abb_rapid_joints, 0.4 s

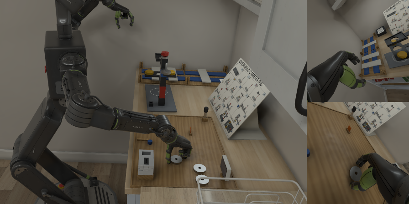R joints 92 92 -113 99 99 -34 -18, 416 -475 903, 0 1 -100, 95 30 0, 62, tips 15 8 124, 24 85 125, 6 85 125, -10 40 66, -21 39 60. L joints 109 86 -60 122 87 -95 38, 372 377 1247, 17 2 -98, -98 -8 -17, 60, tips 15 -10 124, 24 -84 126, 6 -85 126, -10 -40 66, -21 -39 59. Torso joints 450. Base. Camera 5 -1378 1667, 28 84 -46, 96 -28 5
T_ROB_R: MoveAbsJ [92.4,92.2,-112.7,98.7,98.7,-34.1,-18.0], vmax, fine, tool0;
T_ROB_R: g_MoveTo 61.9;
T_ROB_R: Set_thumb [15.1,8.0,124.2];
T_ROB_R: Set_index [23.6,85.3,125.3];
T_ROB_R: Set_middle [6.2,84.5,124.9];
T_ROB_R: Set_ring [-9.6,40.2,65.8];
T_ROB_R: Set_little [-21.0,39.4,59.8];
T_ROB_L: MoveAbsJ [108.7,86.0,-59.7,122.2,86.6,-95.0,38.4], vmax, fine, tool0;
T_ROB_L: g_MoveTo 59.7;
T_ROB_L: Set_thumb [15.2,-9.7,124.5];
T_ROB_L: Set_index [24.1,-84.2,125.9];
T_ROB_L: Set_middle [6.0,-84.7,125.8];
T_ROB_L: Set_ring [-9.6,-39.9,65.9];
T_ROB_L: Set_little [-21.1,-38.8,59.3];
Set_torso [449.7];
Set_base [0.0,0.0,0.0];

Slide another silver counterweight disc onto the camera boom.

T_ROB_R: MoveAbsJ [92.3,92.1,-112.7,98.6,98.8,-34.1,-18.1], vmax, fine, tool0;
T_ROB_R: g_MoveTo 37.6;
T_ROB_R: Set_thumb [15.2,21.3,124.2];
T_ROB_R: Set_index [23.6,72.6,125.3];
T_ROB_R: Set_middle [6.2,72.5,125.2];
T_ROB_R: Set_ring [-9.6,40.2,65.5];
T_ROB_R: Set_little [-20.8,39.5,59.9];
T_ROB_L: MoveAbsJ [108.8,86.0,-59.7,122.2,86.6,-95.0,38.4], vmax, fine, tool0;
T_ROB_L: g_MoveTo 59.4;
T_ROB_L: Set_thumb [15.1,-9.9,124.5];
T_ROB_L: Set_index [24.1,-84.6,125.8];
T_ROB_L: Set_middle [5.9,-85.2,125.8];
T_ROB_L: Set_ring [-9.6,-40.3,65.8];
T_ROB_L: Set_little [-20.9,-39.0,58.6];
Set_base [0.1,-0.1,0.0];
